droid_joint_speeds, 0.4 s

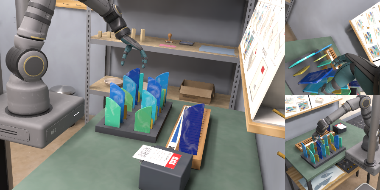R joints -59 13 11 103 -44 60 78, 304 355 197, 1 -17 -98, 99 16 -2, 74, tips 13 -4 105, 18 82 105, 3 83 105. Torso joints 582. Base. Camera 652 -805 498, -23 91 -34, 96 27 8

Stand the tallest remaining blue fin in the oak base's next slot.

[-0.01, 0.07, -0.01, 0.06, -0.07, -0.10, 0.11, 0.08, 0.000, 0.000, 0.000, 0.000, 0.000, 0.000, 0.000, 0.000, 0.000, 0.000, 0.000, 0.000, 0.000]
